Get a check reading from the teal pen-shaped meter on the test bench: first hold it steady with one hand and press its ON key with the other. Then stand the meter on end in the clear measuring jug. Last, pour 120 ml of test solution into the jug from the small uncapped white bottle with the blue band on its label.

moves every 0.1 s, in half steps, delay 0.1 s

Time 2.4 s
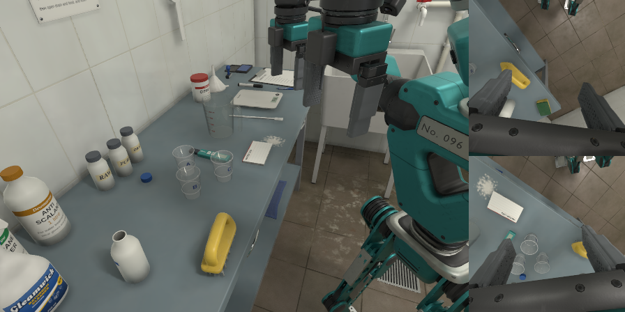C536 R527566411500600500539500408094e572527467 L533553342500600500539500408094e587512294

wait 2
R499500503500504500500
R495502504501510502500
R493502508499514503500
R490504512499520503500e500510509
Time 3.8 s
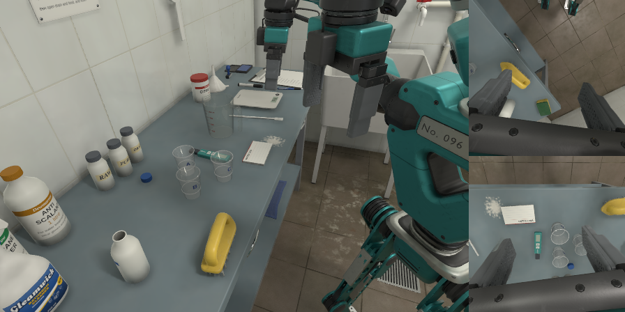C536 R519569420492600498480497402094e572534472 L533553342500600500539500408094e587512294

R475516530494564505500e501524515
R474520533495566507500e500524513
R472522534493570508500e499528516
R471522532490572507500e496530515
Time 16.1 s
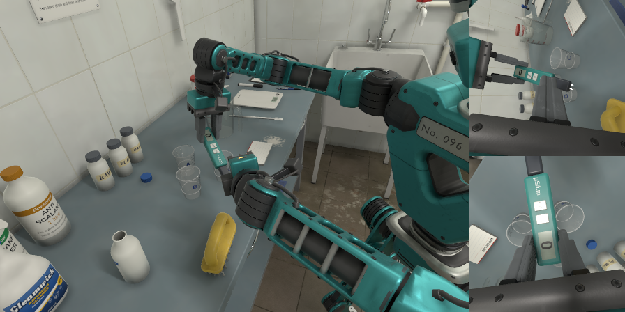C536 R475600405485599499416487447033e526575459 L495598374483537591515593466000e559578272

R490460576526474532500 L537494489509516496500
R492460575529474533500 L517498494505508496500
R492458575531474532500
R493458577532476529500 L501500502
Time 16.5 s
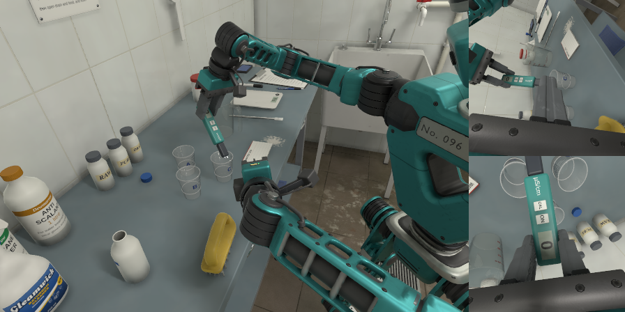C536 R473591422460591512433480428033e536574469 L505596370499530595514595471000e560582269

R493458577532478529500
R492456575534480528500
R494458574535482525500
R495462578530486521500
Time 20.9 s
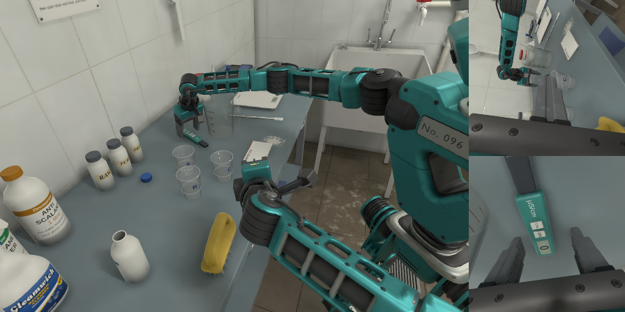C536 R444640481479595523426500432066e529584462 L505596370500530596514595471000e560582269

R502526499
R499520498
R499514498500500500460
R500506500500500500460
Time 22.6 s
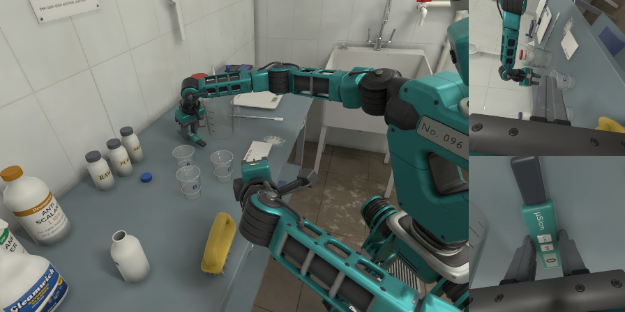C536 R446641477479595523426500432033e531584464 L505596370500530596514595471000e560582269

R556496437499488498500
R563502438499484498500
R567508445497480499500
R569514453497480499500
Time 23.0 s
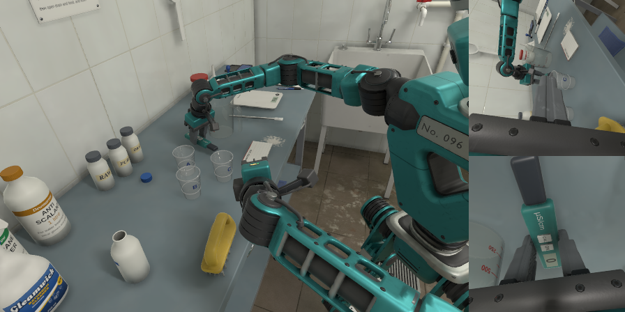C536 R456639465477595522431500427033e541581472 L505596370500530596514595471000e560582269

R559518465500484500500
R541520475500488500500
R523520487499492498500
R509518496
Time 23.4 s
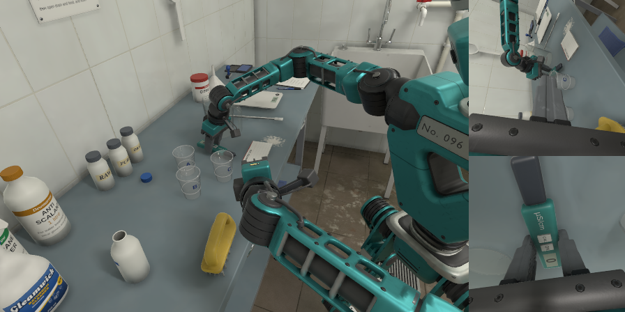C536 R470642455474595518443500418033e549577477 L505596370500530596514595471000e560582269

R504512498
R499508498
hold
R500502500500500500519
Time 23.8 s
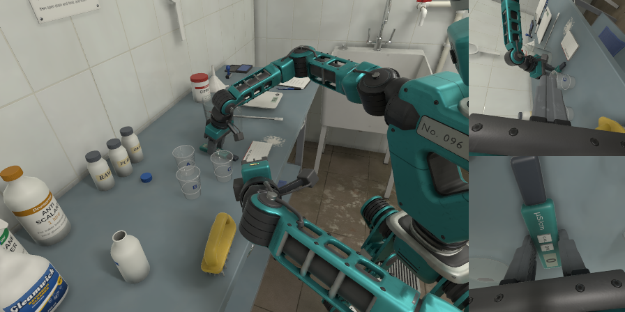C536 R471645455475595517444500417033e549577477 L505596370500530596514595471000e560582269

hold
hold
hold
hold
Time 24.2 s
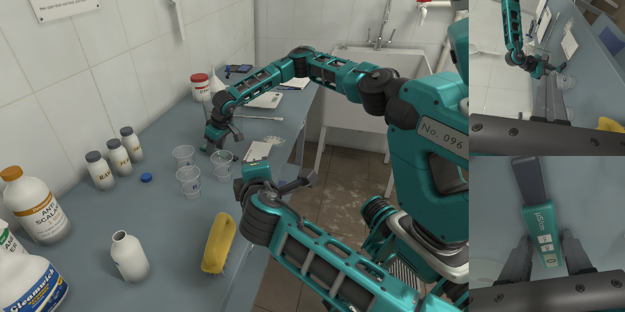C536 R471646454475595517444500417048e549577477 L505596370500530596514595471000e560582269

hold
R498500501
R496498502495500494500
R495498503491500486500
R490498507484500477500
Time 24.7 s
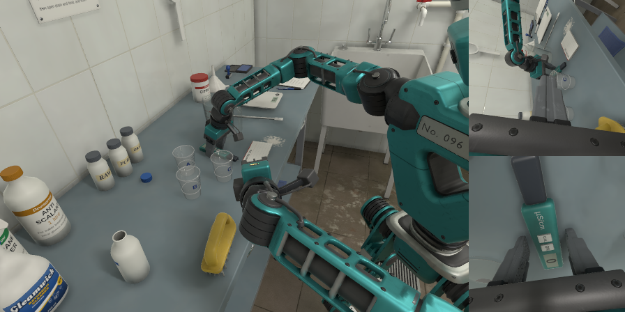C536 R471646455477596516444500417052e549577477 L505596370500530596514595471000e560582269

R487500511480500468500
R485500510475500463500
R484498508475500461500e439522452
R486498509476500465500e435516445
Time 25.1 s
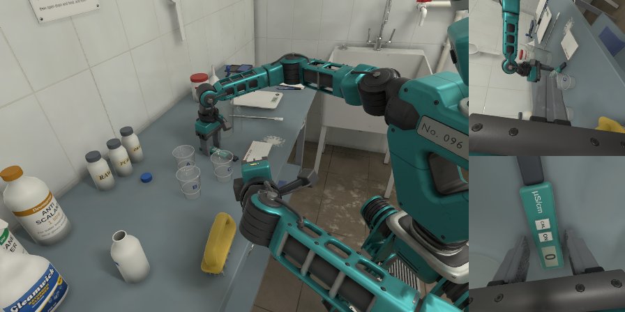C536 R468645457499600501444500417052e540582472 L505596370500530595514595471000e560582269

R489498510481500469500
R491500509483500475500
R492500506488500479500
R495500504494502487500
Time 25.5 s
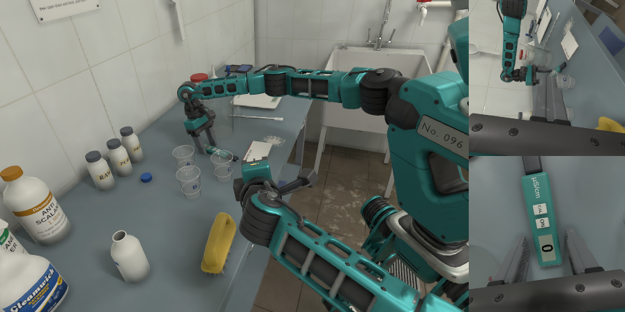C536 R465645458523596484444499417052e526585458 L505596370500530595514595471000e560582269

hold
hold
R502500504500500500500
hold
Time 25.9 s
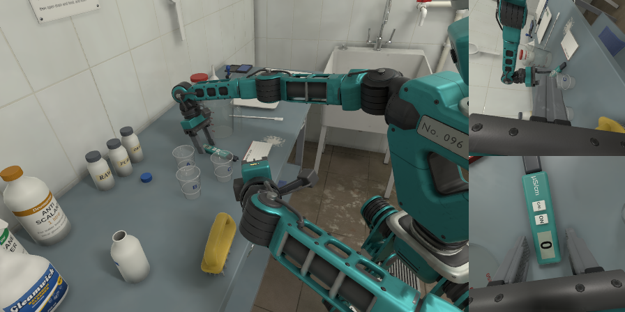C536 R465645458528594481444500417052e520585451 L505596370500530595514595471000e560582269

hold
R500502500
R501506502500500500460
R499506503500500500460
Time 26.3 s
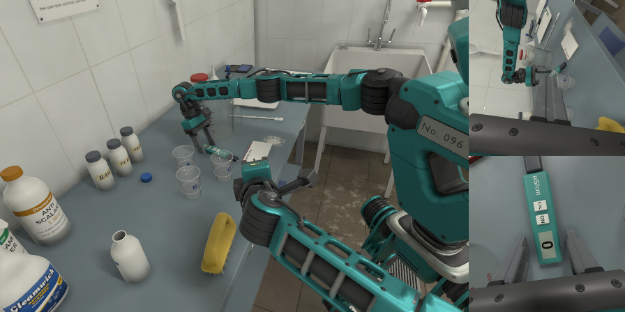C536 R465645458528594480444500417052e520585451 L505596370500530596514595471000e560582269

R498502501500500500460
R500500500500500500460
R502500499500500500460
R500500500500500500466
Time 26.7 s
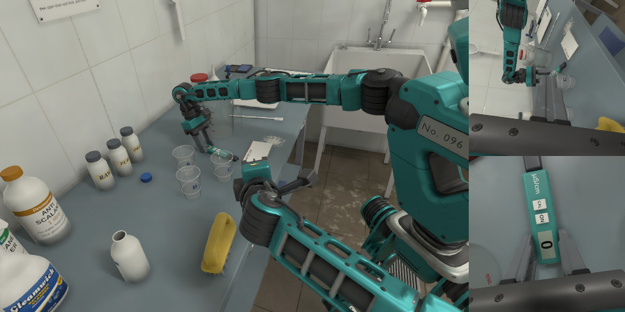C536 R465645459528594480444500417034e520586450 L505596370500530596514595471000e560582269

hold
R500494500
R500484500
R500464500
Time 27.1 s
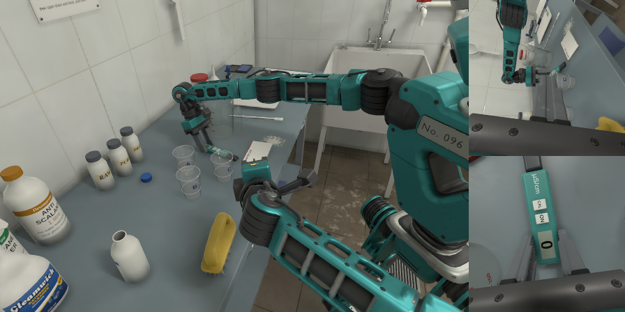C536 R465645459528594480444500417033e520586451 L505596370500530596514595471000e560582269

R500442500
R501424502502500504500
R501410502502500508500
R498408505503498516500
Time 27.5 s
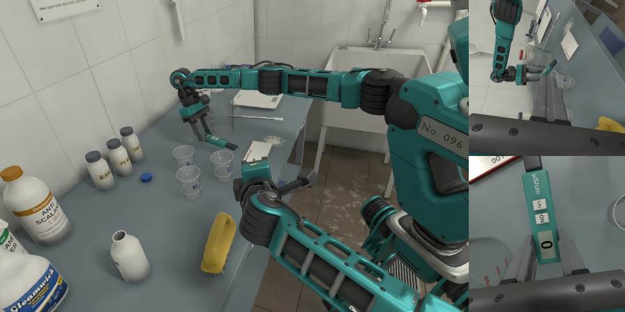C536 R465631459526595481444499417033e522581454 L505596370500530596514595471000e560582269

R496410511507494528500
R498414514511492537500
R497416517512492543500
R494416516514490547500
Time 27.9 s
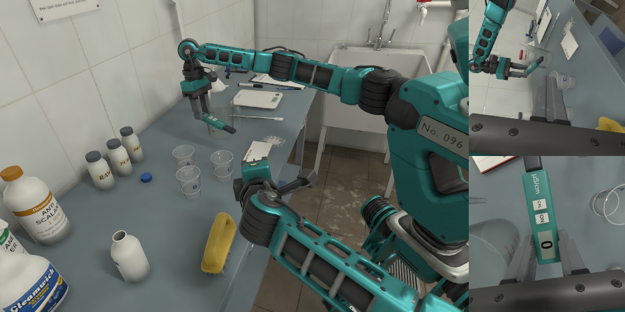C536 R464611462504599489449493415033e532575465 L505596370500530596514595471000e560582269

R493414517516490548500
R493414517518490547500
R495412518518490547500
R499418525521490548500
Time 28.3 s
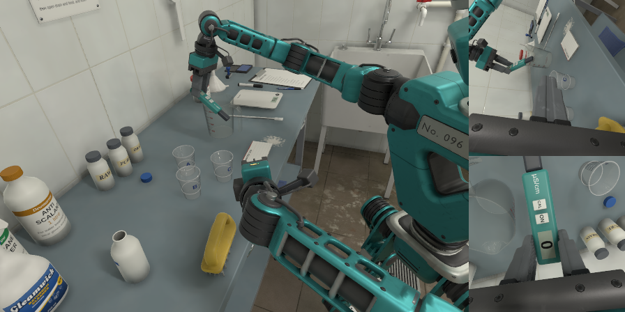C536 R463591466468595501459487410033e544573475 L505596370500530596514595471000e560582269

R503430534523492547500
R508446549522494545500
R516462565522494545500e589512532
R522472574524494544500e598518528
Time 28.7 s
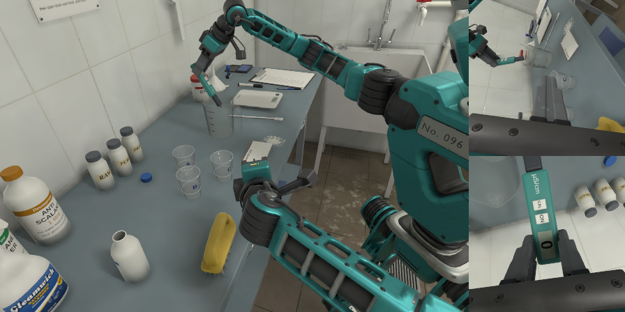C536 R464578473440579512468490406033e558573481 L505596370500530596514595471000e560582269

R523476571525494541500e595520518 Le500498500
R521482557520496532500
R516488541513498523500
R510494524509500514500
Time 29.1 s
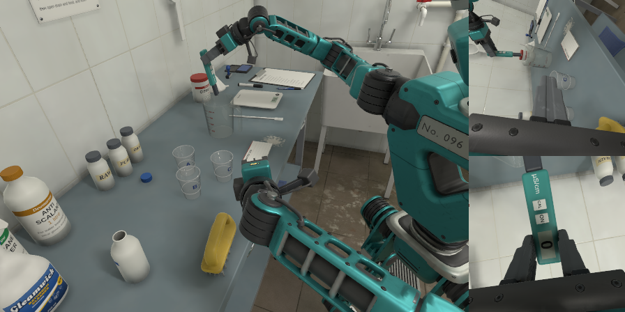C536 R469572489418552522474499404033e578577485 L505596370500530596514595471000e560582269

hold
hold
R498502501
R498514501
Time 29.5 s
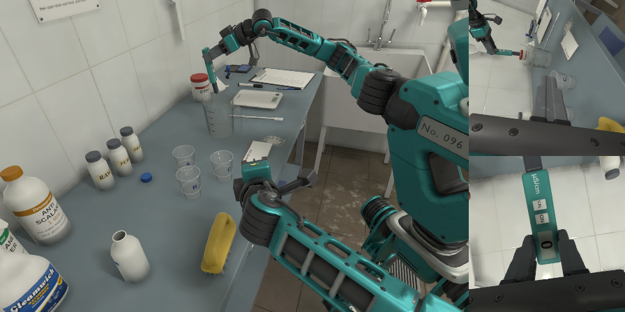C536 R470572491416548523474500404033e582578485 L505596370500530596514595471000e560582269

R498532501
R498556501
R496574502e524510499
R496584500e520512499
